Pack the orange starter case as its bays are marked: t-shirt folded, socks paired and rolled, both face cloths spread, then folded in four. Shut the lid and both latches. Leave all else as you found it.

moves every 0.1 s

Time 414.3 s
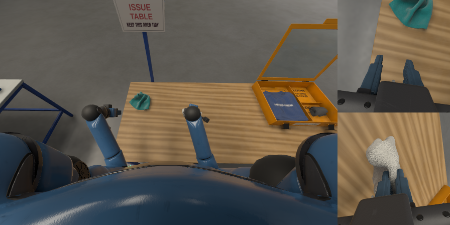C560 R536666347518583553526444579012e551653249 L413660342500586550600500500039e441653252 E500560

B496475504
B495472505
B495470505
B495467506
B494465506
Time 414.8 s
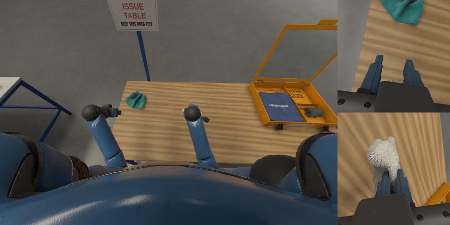C560 R536666347518583553526444579012e551653249 L413660342500586550600500500039e441653252 E500560

B493462506
B493460506
B494458507
B493455508
B493453508
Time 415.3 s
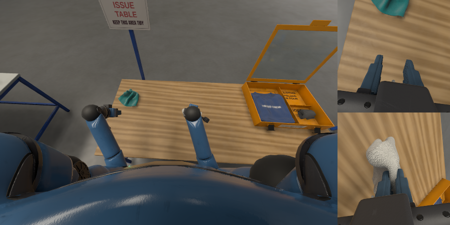C560 R536666347518583553526444579012e553653249 L413660342500586551600500500039e444653252 E500560

B492452508
B492451508
B491449509
B492447509
B491445509
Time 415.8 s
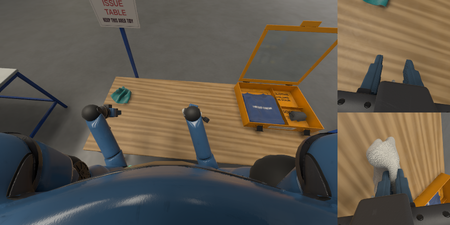C560 R536666347518583553526444579012e554653249 L413660342500586550600500500039e444653251 E500560

B491444509
B491443509
B491443510
B491442510
B491441510
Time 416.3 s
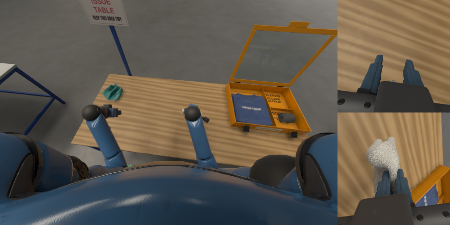C560 R536666347518583553526444579012e550653249 L413660342500586550600500500039e441653252 E500560

B490441510
B490441510
B490440510
B491439510
B491440510
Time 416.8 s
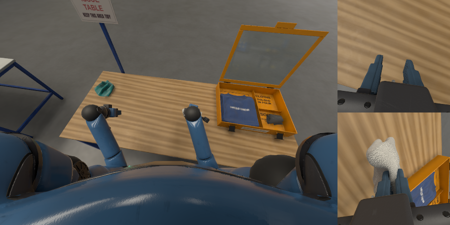C560 R536666347518583553526444579012e554653249 L413660342500586550600500500039e445653251 E500560

B491441509
B490441510
B490442510
B491442510
B491443509
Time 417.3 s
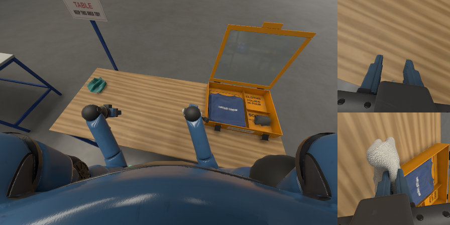C560 R536666347518583553526444579012e551653249 L413660342500586550600500500039e441653252 E500560

B491444509
B491445509
B491446509
B492448509
B492450508
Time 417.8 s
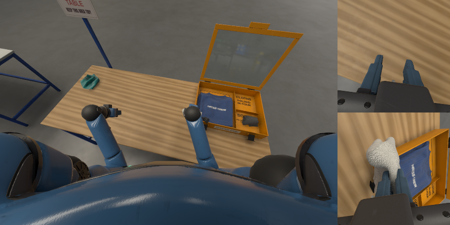C560 R536666347518583553526444579012e550653249 L413660342500586550600500500039e441653252 E500560

B492451508
B492453508
B493455508
B493457507
B493458507
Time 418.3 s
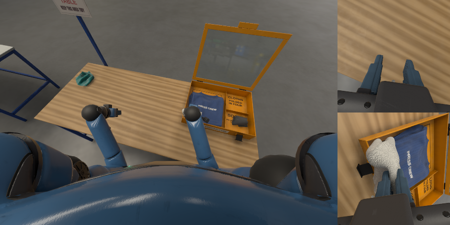C560 R536666347518583553526444579012e550653249 L413660342500586550600500500039e441653252 E500560

B494461507
B494463506
B494466505
B495468505
L499500500 B496471505
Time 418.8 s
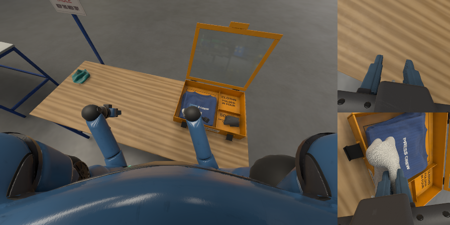C560 R536666347518583553526444579012e550653249 L413660342500586550600500500039e441653252 E500560

B496474505
B496477504
B496479503
B497482503
B497485503
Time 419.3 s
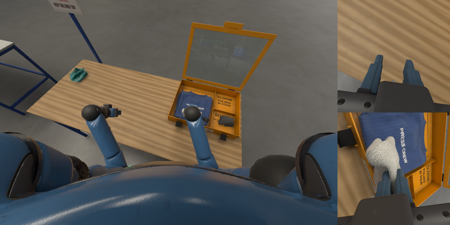C560 R536666347518583553526444579012e550653249 L413660342500586550600500500039e441653252 E500560

B498488502
B498491501
B499494501
B500497501
hold
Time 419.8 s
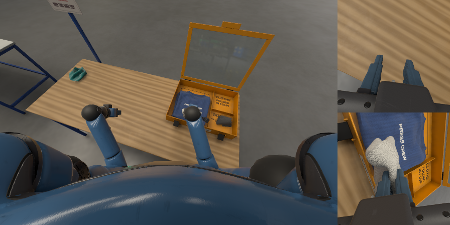C560 R536666347518583553526444579012e550653249 L413660342500586550600500500039e441653252 E500560

hold
hold
hold
hold
hold
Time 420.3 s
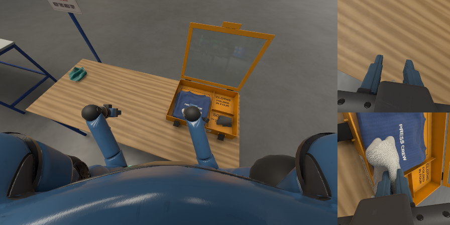C560 R536666347518583553526444579012e551653249 L413660342500586550600500500039e441653252 E500560

R512499504
R524498509501499499500
R528497511
R528498510501500499500
R528498511
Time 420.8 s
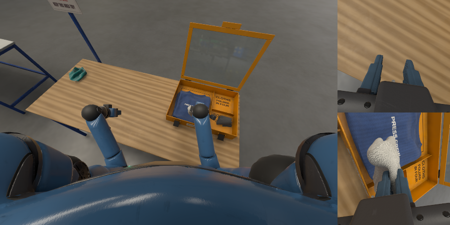C560 R547665351518582554526443578011e551653250 L413660342500586550600500500039e441653252 E500560

R527498511502500499500
R526497511
R526498512
R526498513501499499500
R526498513
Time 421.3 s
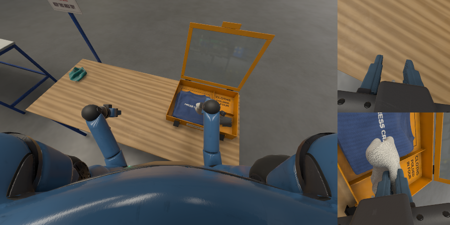C560 R562664358518581556525441577011e552653254 L413660342500586550600500500039e441653252 E500560

R526498513
R525498513502500500500
R524498513
R524497513501500499500
R524497514
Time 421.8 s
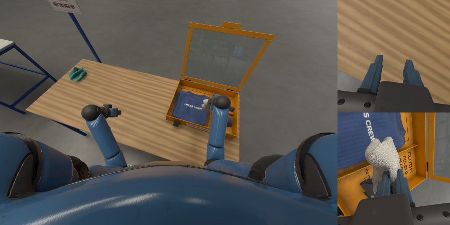C560 R576663365518580557525440576011e554652261 L413660342500586550600500500039e441653252 E500560

R524498515501499499500
R524498515
R523499515501500499500
R523499515
R523498516502500500500
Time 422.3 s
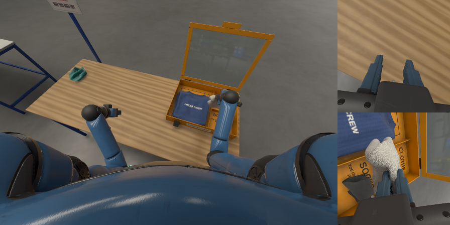C560 R589663374519579558524439575011e558650270 L413660342500586550600500500039e441653252 E500560

R523498516
R523498517501500499500
R523498518
R523499518501500499500
R523498518
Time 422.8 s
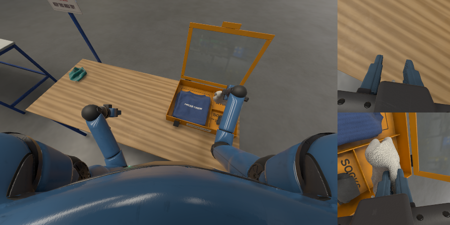C560 R602662384519578559524438574011e564646279 L413660342500586550600500500039e441653252 E500560

R522498518
R522498518502500499500
R521499518
R521499519
R520498519
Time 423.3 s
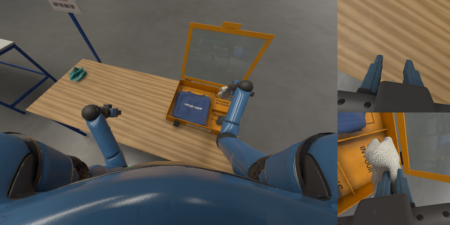C560 R614662394520577560524436574011e571640289 L413660342500586550600500500039e441653252 E500560

R519498519
R518498519
R516499519
R514499519
R513499518
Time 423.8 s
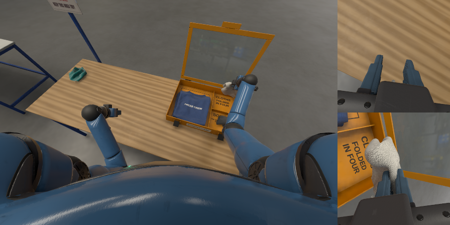C560 R623662405520577560524437574011e577632299 L413660342500586550600500500039e441653252 E500560

R513499518
R512500518
R511501517
R510502517
R509501516
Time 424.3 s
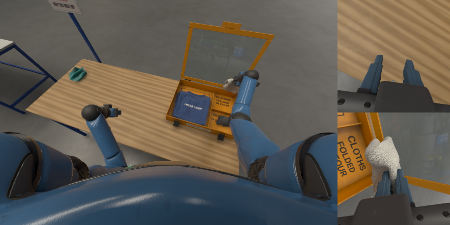C560 R629662414520577560524436573011e582622308 L413660342500586550600500500039e441653252 E500560

R506500510
R502499503
hold
R499499499501499500500
hold
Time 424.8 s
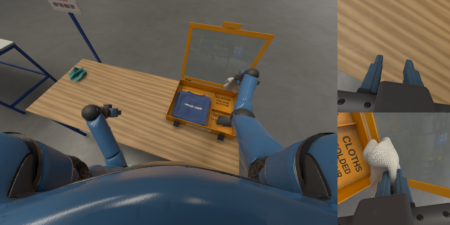C560 R631663417520577561524436573011e584619310 L413660342500586550600500500039e441653252 E500560

hold
hold
hold
R500499501
hold
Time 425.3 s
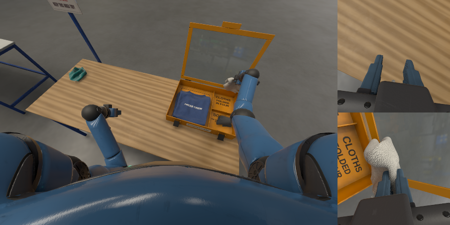C560 R631663417519577561523436573011e584619310 L413660342500586550600500500039e441653252 E500560

hold
hold
R500500500
R500504500e499505500 L500504500e500504500
R500510500e499512500 L500511500e500511500
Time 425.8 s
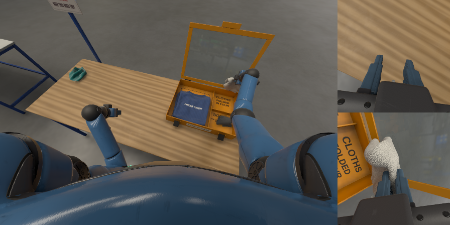C560 R631663418519577561523436573011e584619310 L413660342500586550600500500039e441653252 E500560

R500518500e499519499 L500518500e500518499
R500524500e499522499 L500524500e501521498
R500525500e499522500 L500525500e501521497
R500522500e499521500 L500523500e501520498
R500519500e499521500 L500520499e500520500
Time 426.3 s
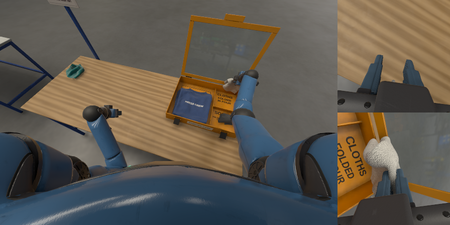C560 R631665417519577561523436573011e584619310 L413662342500586550600500500039e442653251 E500560

R500519500e499521500 L500519499e500521500
R500519500e499522500 L499519500e500521501
R500520500e499522499 L499520500e500521501
R500519500e499522499 L500520500e500521501
R500515500e499522499 L500515500e499521503
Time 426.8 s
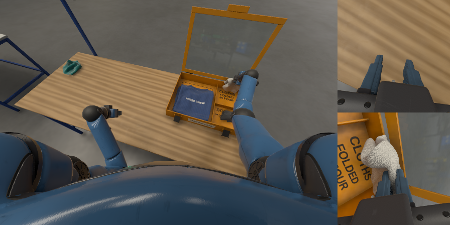C560 R631664418519577561523436573011e584619310 L413662342500586550600500500039e442653251 E500560

R500507500e499515499 L500507500e498513503
hold
hold
hold
R500500499
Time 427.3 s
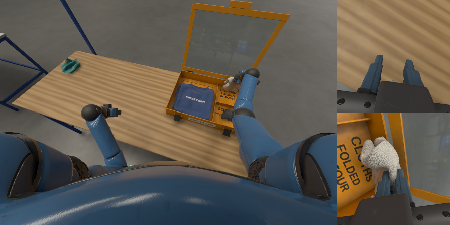C560 R631662418519577561523436573011e584618310 L413660342500586551600500500039e441653252 E500560

hold
R500500500
R500501500
R499507499500500500500
R499514498499501500500
